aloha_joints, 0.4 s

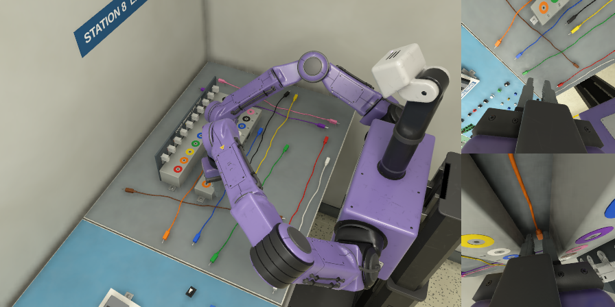R joints 113 13 39 73 -54 -92 -13, 620 -244 24, 13 -55 -82, 99 5 12, 20. L joints 152 36 47 108 -15 -97 29, 441 159 231, 0 0 -100, -77 -64 0, 21. Torso joints 699. Base. Camera 149 740 1149, 27 -59 -76, -91 -42 0
[2.648, 0.623, 0.829, 1.877, -0.270, -1.693, 0.501, 0.23, 1.967, 0.222, 0.684, 1.269, -0.947, -1.605, -0.226, 0.21, 0.699, 0.000, 0.000, 0.000]

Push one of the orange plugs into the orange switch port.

[2.644, 0.621, 0.829, 1.874, -0.271, -1.691, 0.500, 0.23, 2.068, 0.240, 0.684, 1.341, -0.884, -1.652, -0.221, 0.22, 0.699, 0.000, 0.000, 0.000]
